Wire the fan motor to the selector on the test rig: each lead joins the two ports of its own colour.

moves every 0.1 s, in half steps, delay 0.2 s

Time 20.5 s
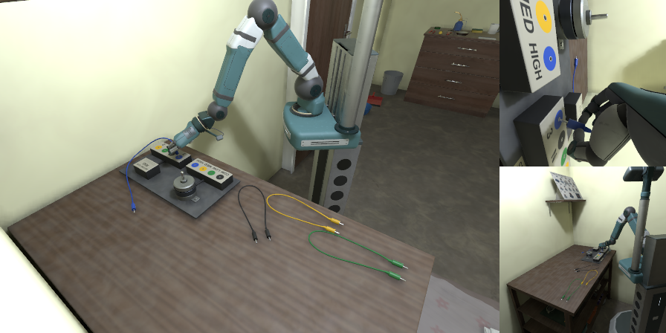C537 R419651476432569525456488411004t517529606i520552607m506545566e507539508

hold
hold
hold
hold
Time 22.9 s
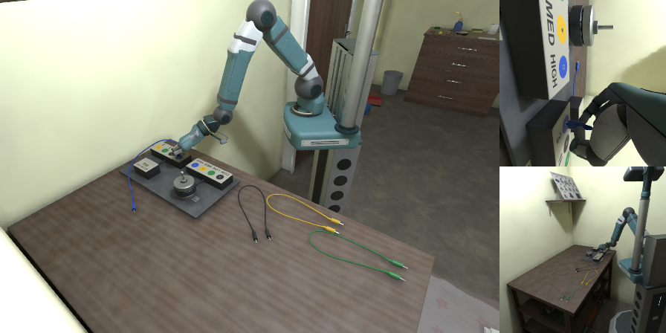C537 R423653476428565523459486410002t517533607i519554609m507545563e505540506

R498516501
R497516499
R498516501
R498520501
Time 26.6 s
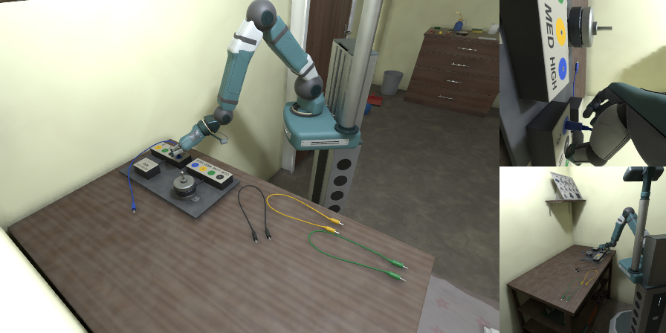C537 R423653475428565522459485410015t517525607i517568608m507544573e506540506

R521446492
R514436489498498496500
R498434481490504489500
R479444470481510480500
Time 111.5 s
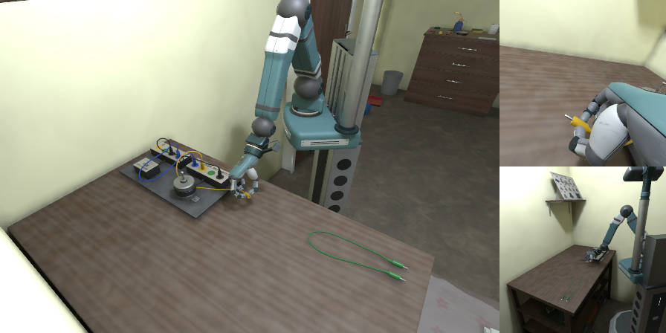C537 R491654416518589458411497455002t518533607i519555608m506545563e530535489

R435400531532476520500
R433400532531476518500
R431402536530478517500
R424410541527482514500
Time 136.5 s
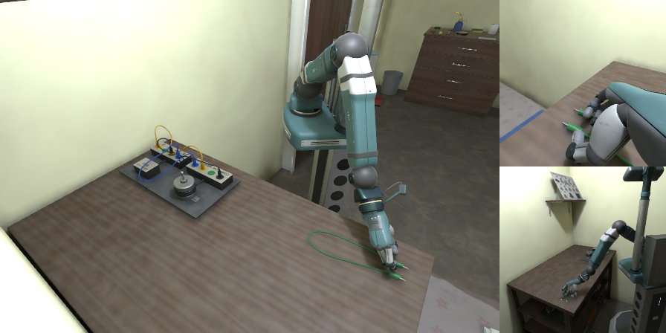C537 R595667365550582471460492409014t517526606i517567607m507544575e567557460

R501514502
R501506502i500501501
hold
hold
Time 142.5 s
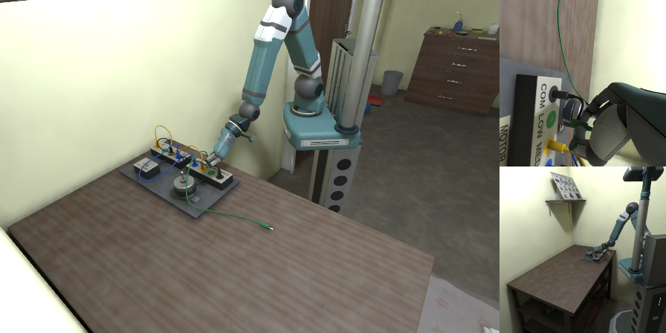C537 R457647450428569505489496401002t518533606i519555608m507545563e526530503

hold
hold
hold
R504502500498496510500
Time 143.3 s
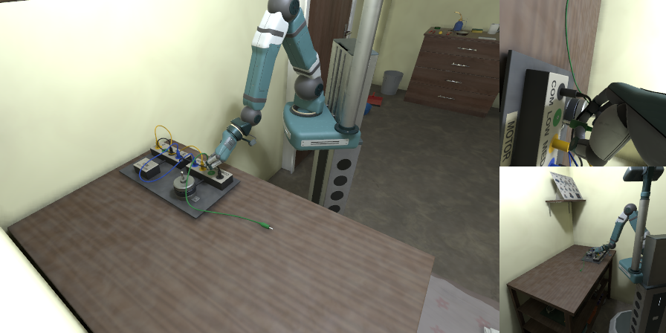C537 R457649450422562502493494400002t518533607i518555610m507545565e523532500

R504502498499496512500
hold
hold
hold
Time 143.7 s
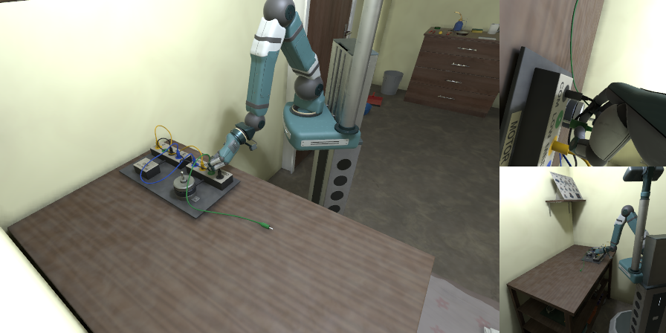C537 R458650449416554498497492400002t518533607i518555610m507545565e519535497

R501504502498500501500
R501508502
R500510500497500499500
R500510500
R500510500
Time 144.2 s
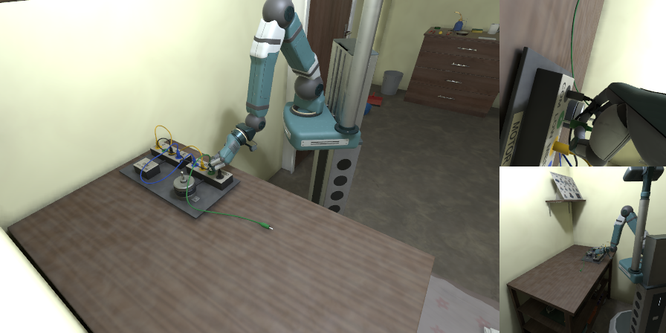C537 R458650450415553498497491400002t518533607i518555610m507545565e518536496

R500510500500500500500t501504498i502493496
Ri502492496m500500499
Rt501505497i501491495
Rt501506497i501491495m500500498
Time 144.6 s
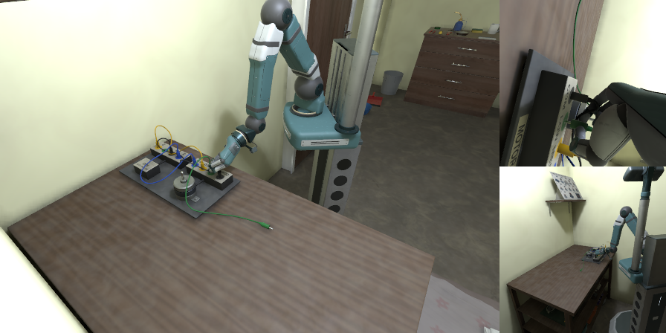C537 R458652449416554497497490401002t517533607i519555610m507545565e517538494

Rt501506496i501490494
Rt501507496
Rt502509495i503488493
R500506500498500501500t503516490i504482488m500500501
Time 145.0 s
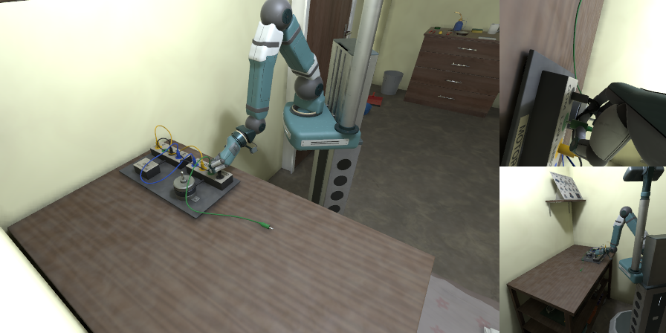C537 R458652450416554497497490401002t517533607i518555609m507545564e517538494

R501510502494502501500t504523484i506476481
R501512502m499500500
R498512501t504524484m500500499
R498512501
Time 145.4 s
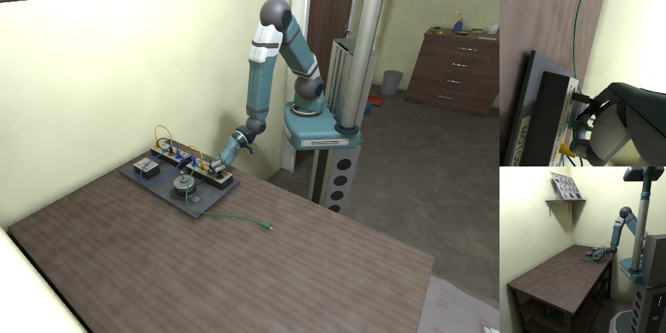C537 R458653450415553497497488401001t517533607i519554609m507545564e516539494

R500514500
R500516500
R498518501
R498518501
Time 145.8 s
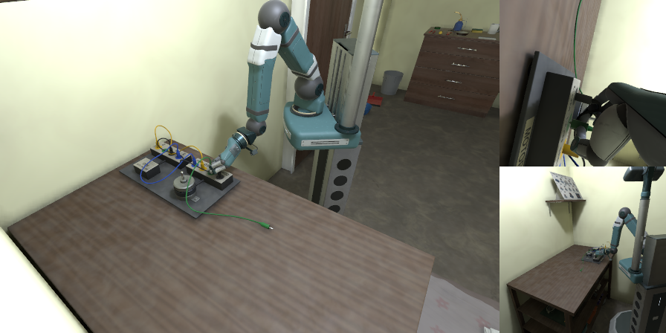C537 R458654450415553497496487401001t516534607i518555609m507545563e515540493

R499518503
hold
hold
R498508501
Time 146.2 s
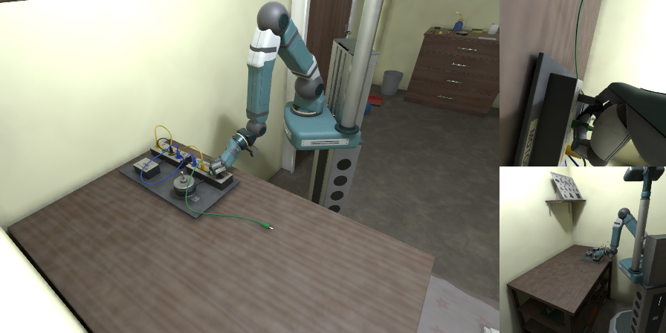C537 R458655450415553496496487401001t515534607i518555610m507545563e514541492

R500500500
R499496498
R499496498t505524483i506475479
hold
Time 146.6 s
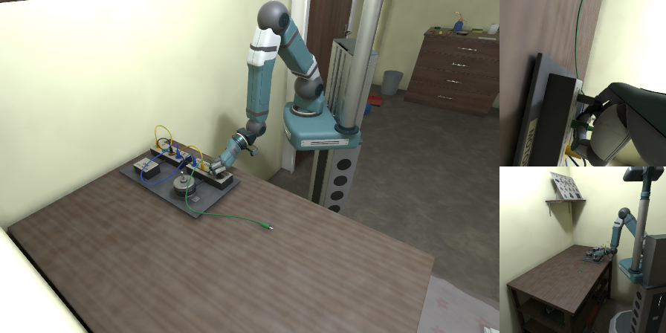C537 R458655450416554497496488401001t516534607i518555610m507545563e515540492

hold
R500500500500500500500
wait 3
Rt504523484i506476481
R500498500t503515492i503487489m499499503
Rt501501498i500504496m499500506
Rt501493499i499512498m500498507
Rt500491500i498514499m500500505
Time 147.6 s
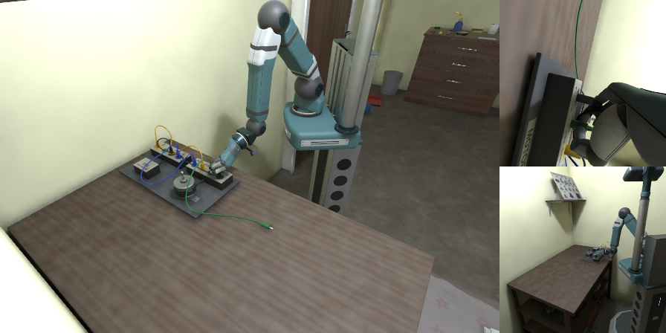C537 R458654450416554497496488401001t517534608i519555609m506544565e515540493

Rt500491501i498513500m500500504
R498500501t500497500i499508500m500501507
Rm500501507
Rt500502499m500501506
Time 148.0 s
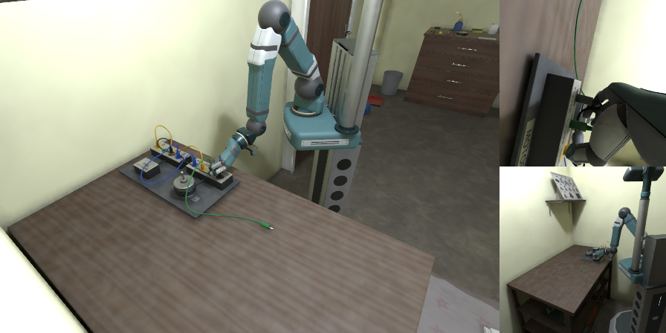C537 R458654450416554497496488401016t517525607i517569607m506544571e515540493

Rm499500500
R502498499i500499500m500500498
R507492501i500498500
R513482500500498500500i500497500m500499498
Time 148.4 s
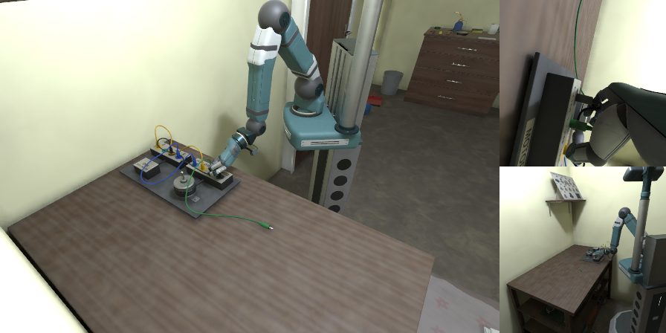C537 R458654450416554497496488401016t517526607i517572607m506544577e515540493

R520472499500496500500i500497500
R523462493499496498500
R524452486497496495500i500498500
R530442479496496487500
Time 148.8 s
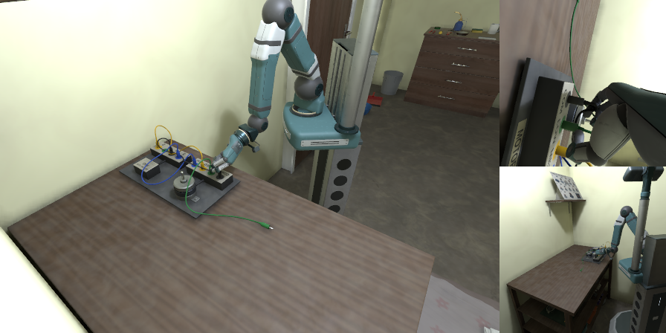C537 R460651450416554496497488401015t517527606i517569608m506543575e518537495

R540436472493498477500i500498499
R551444462491500467500i500497499
R553472448490504456500i500499500
R552508437491506449500
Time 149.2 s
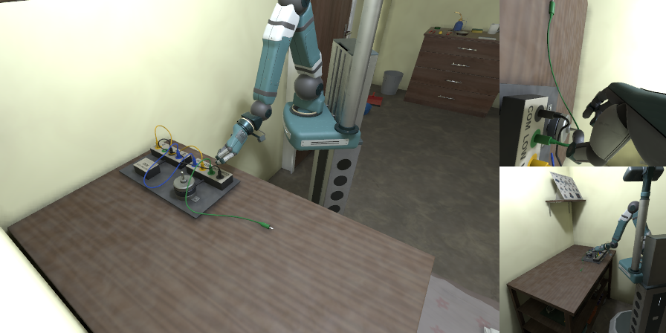C537 R466640446421561493498485401014t517527606i517568608m506543574e531528504

R553538430493510448500i500501500
R556552426494512447500
R555558425495514449500
R555558425498518450500
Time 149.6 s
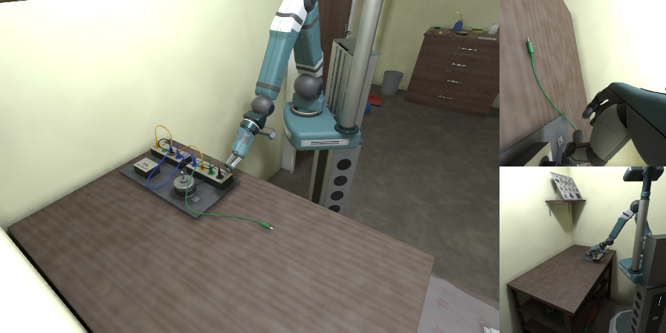C537 R479642432449586491485482403013t517527606i517567608m506543574e537526505

R556558424501520451500
R554548427502522454500
R546534438504520462500
R537518453505516473500
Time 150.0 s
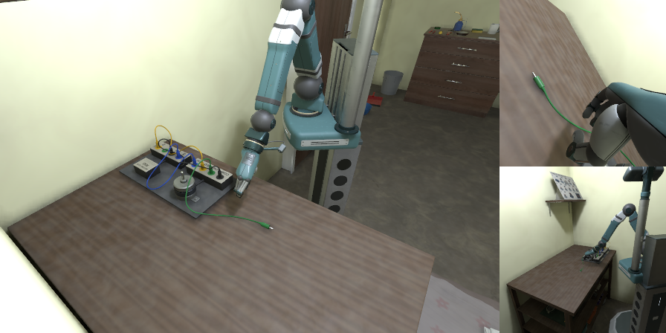C537 R491655417481598496467490406013t517527606i517568608m506543574e533532492

R525510470503510483500
R515504481500506491500
R507502492
hold
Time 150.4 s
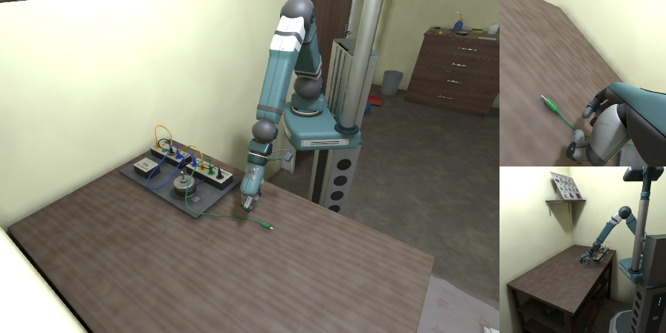C537 R498659408499600500456500410013t517527606i517568608m506543574e532537485

R502498499500500500500
hold
R500500500
R504502498498504496500t500499500
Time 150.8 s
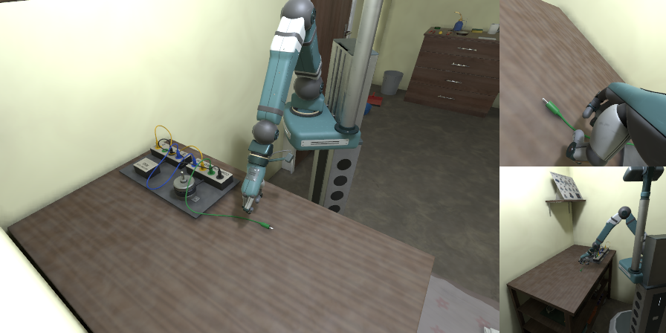C537 R499659408500600500456500410013t517527606i517568608m506543574e532537484

R510510489493514490500
R516516479487526482500
R524524471482534476500
R527526469480536472500
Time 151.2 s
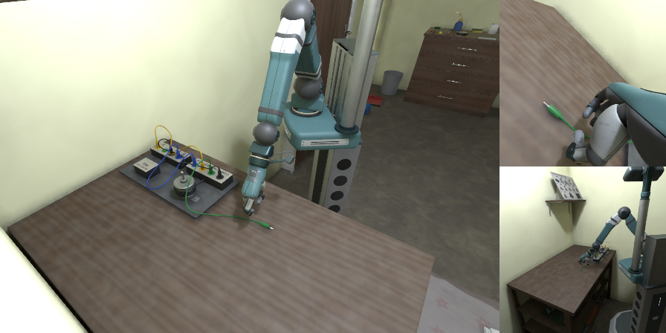C537 R500660406505600497450499414014t517526606i517568608m506543574e532537483

R526524472481534474500
R520524477485528478500
R514530487490518485500
R507534492
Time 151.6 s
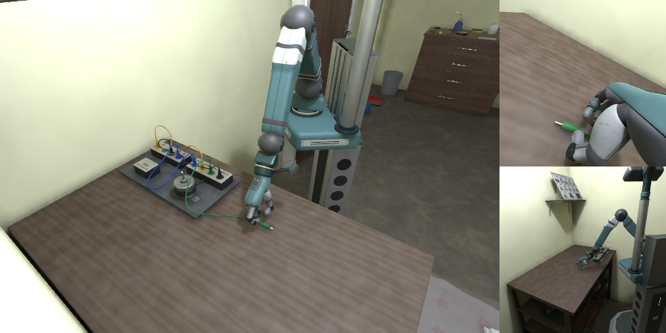C537 R506665399521596480430500428014t517526606i517568608m506543574e532541478

R503528496497502499500
R500516500
hold
hold
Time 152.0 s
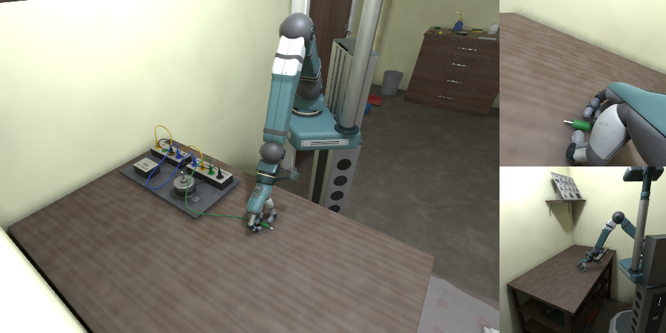C537 R508671397524594476426502433014t517526606i517568608m506543574e531546473

hold
Rt500504500i500497500
Rt500505500i500495500
hold
Ri501495500
Ri501495500
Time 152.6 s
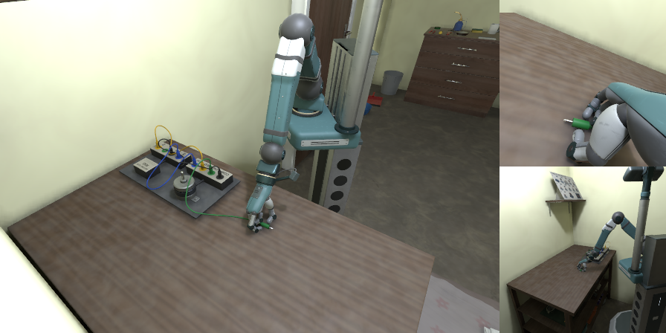C537 R508671398524594476426501432011t517528607i517566608m506543574e531546473

Rt501502500i501495500
Rt500502500i500495500
Rt500503500i500495500
Rt500499500i500499500
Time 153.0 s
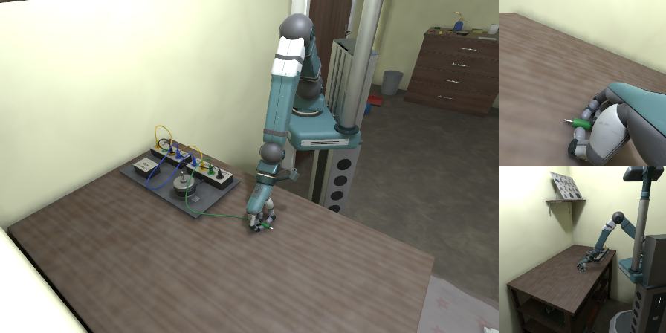C537 R508671398524594476426501432005t517531606i518560608m506543574e531546473

Rt501502498i501497498m500501499
R500502500t501505497i501495496m500500497
Rt501507496i501494496
Rt500505497m500500497
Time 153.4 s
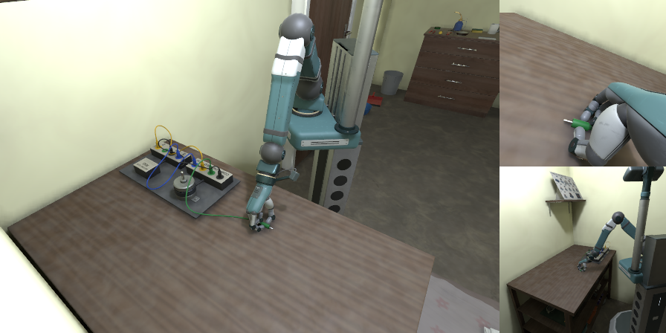C537 R508671398524594476426501432004t518532607i519558608m506543574e531546473

Rt500504499i501495499m500500497
Rt499502500i500497500m500500497
Rm500500497
Rm500500497
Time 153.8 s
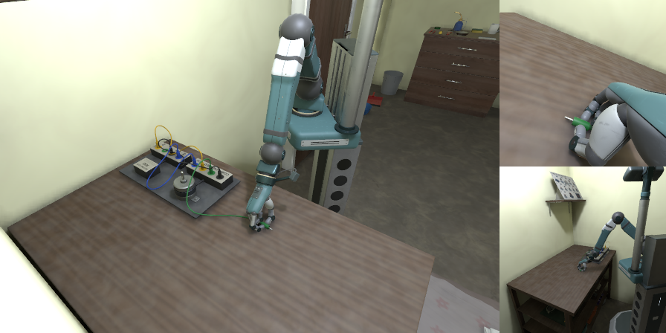C537 R507672398524594476426501432001t518534606i519557607m506543570e531546472

R500500500i501496498m500500497
R500488500t500503498m500500497
R500470500
R495446504503498501500m500501498
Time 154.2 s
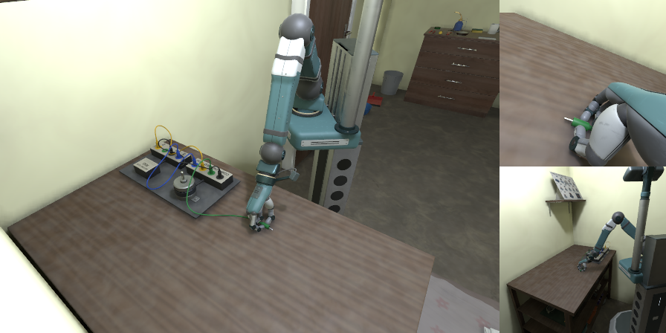C537 R507671398524594476426501432002t518534606i518557608m506543567e531546473

R490428511504496505500
R480408519507492510500
R472392525509488514500
R467384529512484516500t500504498i501494497m500501499
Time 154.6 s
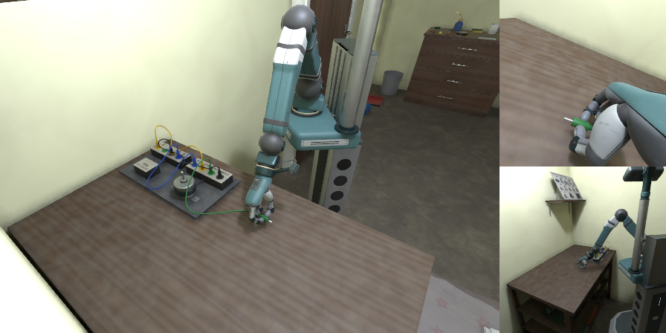C537 R506662399523595477427501432002t518534606i519557608m506544564e533540479

R466382530512484516500t500505497i501493496
R464384531512484516500t500506497
R464384531512484516500t500507496i501492495
R458386533514484515500t501508496i502491495
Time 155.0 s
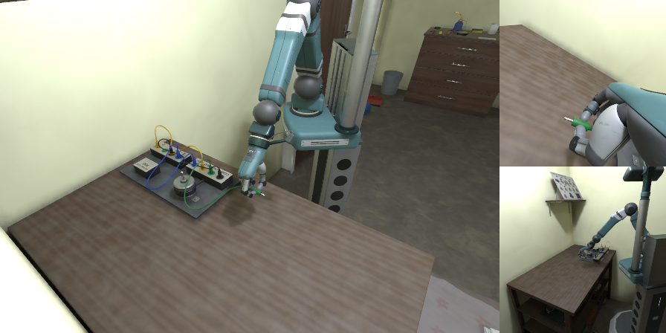C537 R500638404514598486434499425002t518534606i519557608m506545563e538530495

R456392537513486514500t501509496
R438410546511496510500
R421432556508506507500
R405460566504516505500
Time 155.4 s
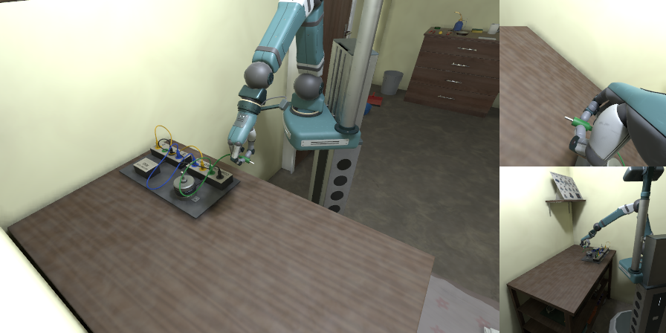C537 R491615412504600496443499418002t518534606i519556607m506545563e543525508

R396480570502522504500
R391494573503526501500
R389498574500526500500
R389498574500526500500
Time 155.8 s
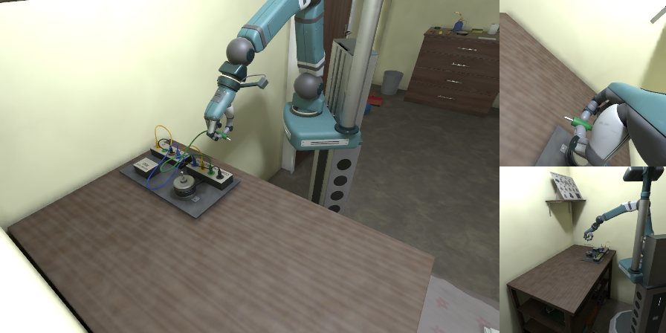C537 R474605424500600500436500423002t518534606i519556607m506545563e542524514

R390496575500526500500
R390498575501526502500
R390500575501524502500
R393510578503518507500
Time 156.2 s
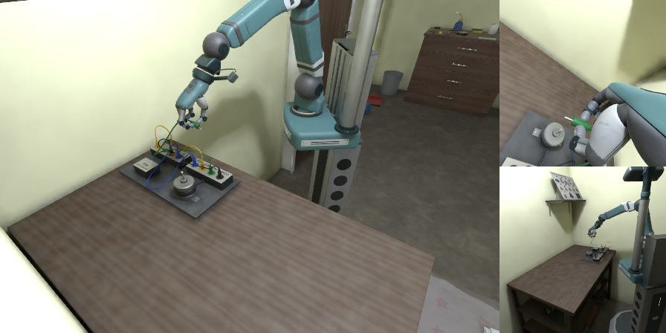C537 R452604439501600500423501437002t518534606i519556607m506545563e537525513

R401524579504508513500
R418544578512492525500
R436562575519478535500
R450568571525470543500
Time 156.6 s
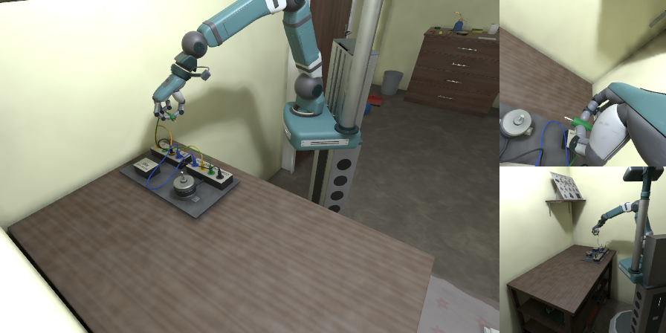C537 R431605454496600502415498447002t518534606i519556607m506545563e528527513

R454568571530468543500
R456566570533472542500
R457564567533474542500t500506497i500494497
R456568566536476543500t500505498i500495498
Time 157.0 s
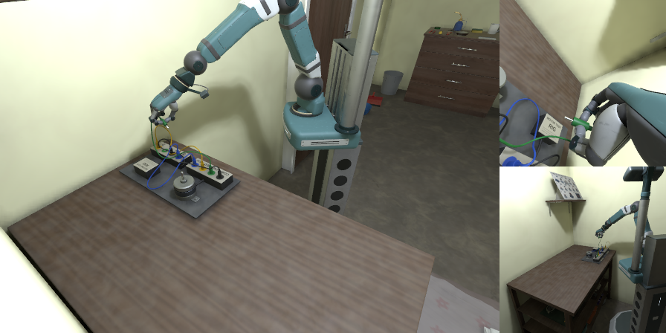C537 R418618468468594515429487430002t518534606i519556607m506545563e523528514

R458574565537478540500t500506497
R467580551529486528500t500507496i501493496
R479584535517494516500t501508495i502492495
R485572525506500508500t501507496
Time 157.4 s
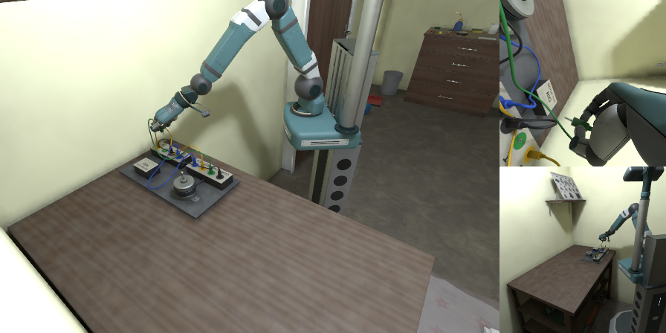C537 R408631482439574529446489416002t518534606i518557608m506545563e514533514

R486558522502504504500t500504498i501495498
R489538519t499503498i500497498
R493522512500502500500
R496510506t500505498i501494498
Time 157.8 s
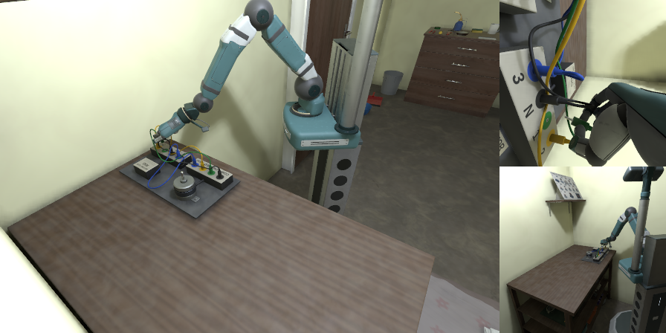C537 R404646488433567533449491415002t518534606i519556608m506545563e503540512

Ri501494498
hold
hold
R503506501498500505500
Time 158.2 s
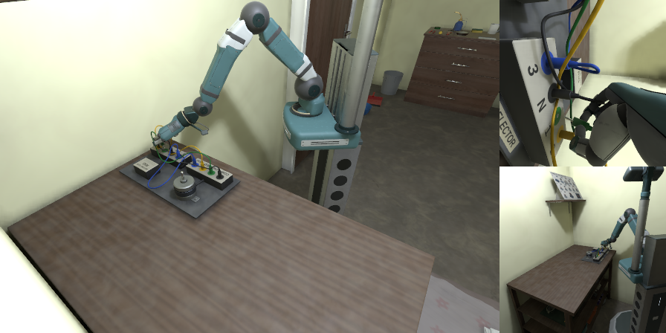C537 R403649490434567534448491415002t518534606i519557608m506545563e500542512

R505512502494502512500
R504514503494502512500
R501510502496502511500
R498508501
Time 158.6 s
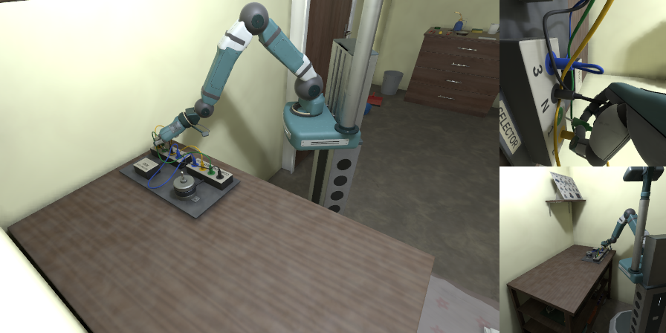C537 R403650490431565533448488416002t518534606i518557608m506545563e499543512

R496510500499500503500
R495508498
R499506498
hold
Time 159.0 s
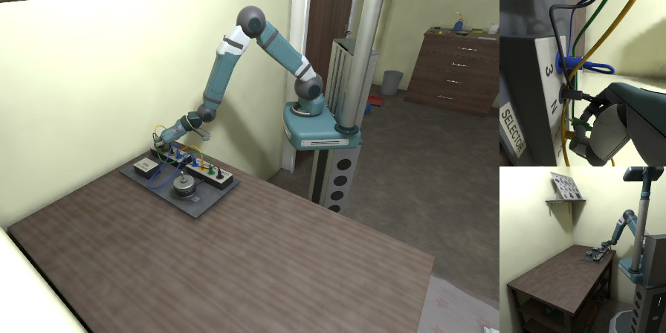C537 R403652490429562532448483416002t518534606i518557608m506545563e497546512

hold
R500502500
hold
hold
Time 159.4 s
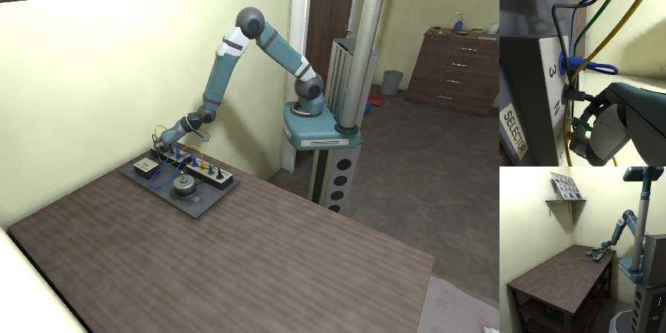C537 R403653490428562532448483416002t518534606i518557608m506545563e496546511

R504500498502498504500
R507500497504496505500i501494497
R513500494506494508500t500506497i501493496
R514502493509494509500t501507497
R511504495506494508500i502492496
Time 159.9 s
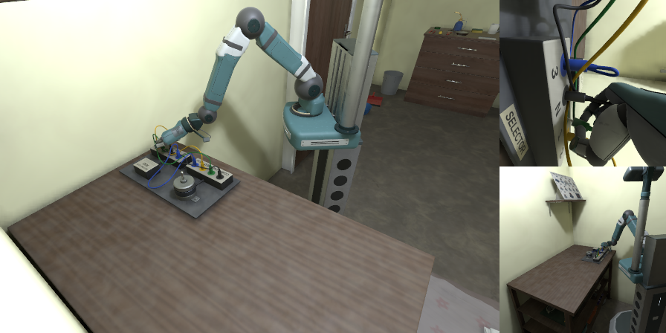C537 R403653490427561532449484415002t517534606i518557608m506545563e496546511

R507504497505496506500t502508496
hold
Rt501508496i501492496
hold
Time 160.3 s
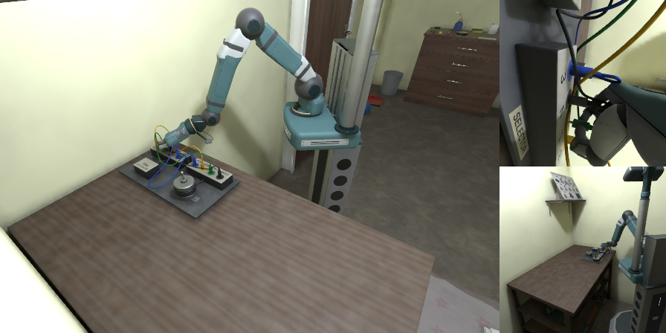C537 R405653489423555532453485413002t517534607i519556608m506545563e496547510

hold
R502502499499500503500t502514492i502487492m500499501
R503504501497500504500t504521487i504481486
R503506501t504524484i505478484
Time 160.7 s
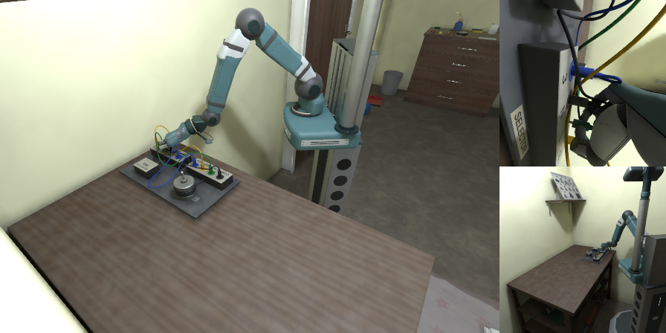C537 R405653489422554532454485413002t517534607i519556608m506545563e496547510

R503508501
R502510499m500501499
R502512499t504524484
R503514501
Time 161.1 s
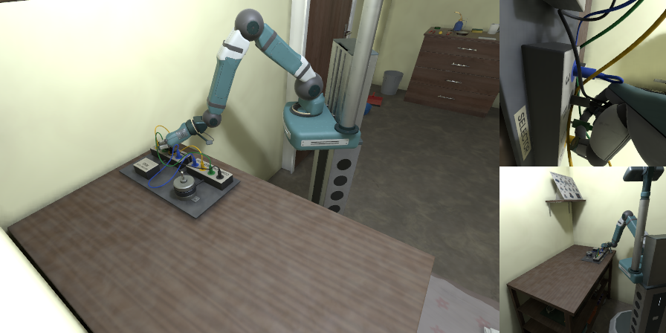C537 R405653489422554531454483413001t517534607i519556608m506544564e495547510

R503514501
R503516501
R503518501
R503520501
